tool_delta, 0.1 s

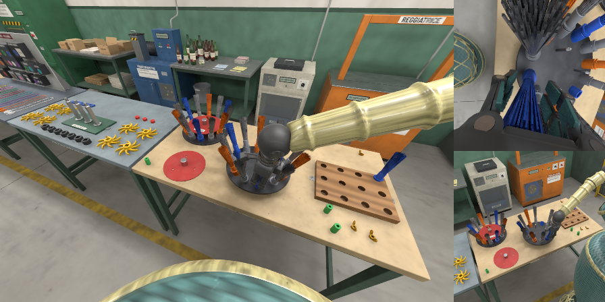R 128 476 395, 4 95 31, 50 -28 82, 57. Base. Camera 627, 0 67 75, 100 0 0

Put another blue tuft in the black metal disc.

R499500498500500500501 B500500500
